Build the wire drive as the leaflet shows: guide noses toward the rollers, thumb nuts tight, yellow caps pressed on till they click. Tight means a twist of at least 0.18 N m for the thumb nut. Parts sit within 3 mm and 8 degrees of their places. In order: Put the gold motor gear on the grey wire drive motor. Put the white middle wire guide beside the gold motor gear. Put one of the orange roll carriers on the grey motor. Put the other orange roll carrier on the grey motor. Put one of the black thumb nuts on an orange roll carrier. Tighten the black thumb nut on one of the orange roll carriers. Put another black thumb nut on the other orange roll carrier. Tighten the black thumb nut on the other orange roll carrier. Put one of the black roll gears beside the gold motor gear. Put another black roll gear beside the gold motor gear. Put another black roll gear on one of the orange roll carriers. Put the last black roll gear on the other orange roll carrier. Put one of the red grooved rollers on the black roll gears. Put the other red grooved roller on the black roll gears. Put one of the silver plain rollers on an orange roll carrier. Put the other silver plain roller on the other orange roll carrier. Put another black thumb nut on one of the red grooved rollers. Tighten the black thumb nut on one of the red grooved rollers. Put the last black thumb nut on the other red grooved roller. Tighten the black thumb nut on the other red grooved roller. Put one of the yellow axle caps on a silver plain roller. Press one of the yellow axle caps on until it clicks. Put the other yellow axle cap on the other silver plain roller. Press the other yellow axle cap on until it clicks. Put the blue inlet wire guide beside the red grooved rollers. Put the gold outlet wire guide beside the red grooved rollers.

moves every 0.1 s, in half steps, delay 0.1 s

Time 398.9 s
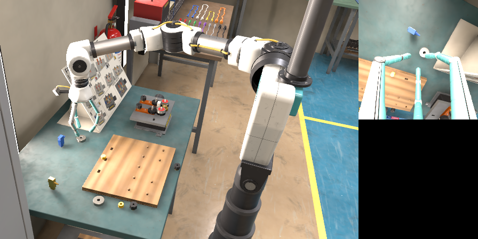C535 R432712520501600500533500594046t500470700i525514700m475515700e513620554

R496534521501494503500
hold
hold
hold
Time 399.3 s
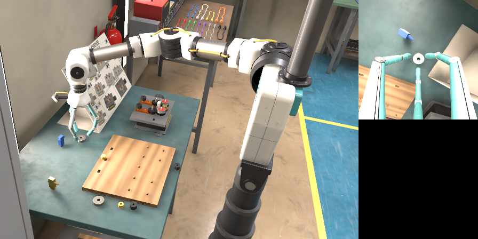C535 R430719525500600500528500596046t500470700i525514700m475515700e512624552

R502498497
R502504497
R504510498
R504518498
R503522499
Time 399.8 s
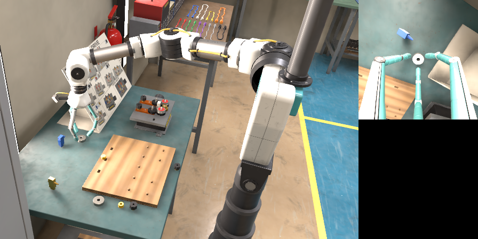C535 R430721525500600500528500596046t500470700i525514700m475515700e512625552

R501520498
R501514498
R502508497
R502502497
